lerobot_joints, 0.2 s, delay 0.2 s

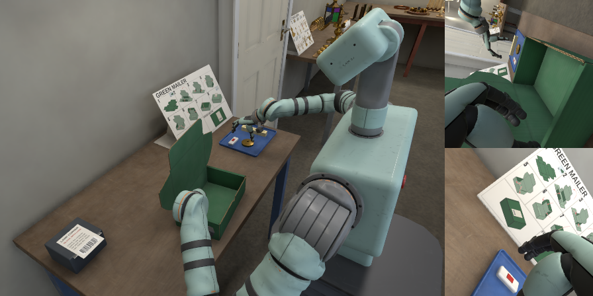R joints 29 68 -34 115 50 -73 74, 508 -328 104, 13 -10 -99, 99 -1 14, 81, tips 12 -9 104, 18 87 104, 3 88 105. L joints 16 39 -16 130 73 -77 -21, 422 144 129, 50 -4 -87, -17 97 -14, 31, tips 12 -18 104, 17 -61 106, 4 -61 105. Torso joints 256. Base. Camera -1 616 804, 44 -68 -58, -84 -55 0
{"right_j1.pos": 29.0, "right_j2.pos": 67.7, "right_j3.pos": -34.0, "right_j4.pos": 114.8, "right_j5.pos": 49.5, "right_j6.pos": -73.0, "right_j7.pos": 73.5, "right_grip.pos": 100, "right_thumb_x.pos": 12.3, "right_thumb_y.pos": -8.9, "right_thumb_z.pos": 103.5, "right_index_x.pos": 18.2, "right_index_y.pos": 87.5, "right_index_z.pos": 104.4, "right_middle_x.pos": 3.2, "right_middle_y.pos": 88.0, "right_middle_z.pos": 105.2, "left_j1.pos": 15.6, "left_j2.pos": 39.0, "left_j3.pos": -16.2, "left_j4.pos": 130.0, "left_j5.pos": 73.4, "left_j6.pos": -77.3, "left_j7.pos": -21.0, "left_grip.pos": 39, "left_thumb_x.pos": 12.5, "left_thumb_y.pos": -17.5, "left_thumb_z.pos": 104.1, "left_index_x.pos": 17.1, "left_index_y.pos": -61.4, "left_index_z.pos": 105.7, "left_middle_x.pos": 3.8, "left_middle_y.pos": -61.0, "left_middle_z.pos": 105.0, "t1.pos": 255.6, "forward.pos": 0.0, "left.pos": 0.0, "turn_left.pos": 0.0}

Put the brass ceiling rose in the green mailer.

{"right_j1.pos": 31.2, "right_j2.pos": 65.4, "right_j3.pos": -29.7, "right_j4.pos": 100.9, "right_j5.pos": 59.6, "right_j6.pos": -86.4, "right_j7.pos": 91.7, "right_grip.pos": 100, "right_thumb_x.pos": 12.3, "right_thumb_y.pos": -8.9, "right_thumb_z.pos": 103.6, "right_index_x.pos": 18.2, "right_index_y.pos": 87.6, "right_index_z.pos": 104.3, "right_middle_x.pos": 3.2, "right_middle_y.pos": 88.2, "right_middle_z.pos": 105.1, "left_j1.pos": 15.6, "left_j2.pos": 39.0, "left_j3.pos": -16.2, "left_j4.pos": 130.0, "left_j5.pos": 73.4, "left_j6.pos": -77.3, "left_j7.pos": -21.0, "left_grip.pos": 38, "left_thumb_x.pos": 12.1, "left_thumb_y.pos": -17.4, "left_thumb_z.pos": 104.1, "left_index_x.pos": 17.1, "left_index_y.pos": -61.4, "left_index_z.pos": 105.7, "left_middle_x.pos": 3.8, "left_middle_y.pos": -60.9, "left_middle_z.pos": 105.0, "t1.pos": 255.6, "forward.pos": 0.0, "left.pos": -0.1, "turn_left.pos": 0.0}
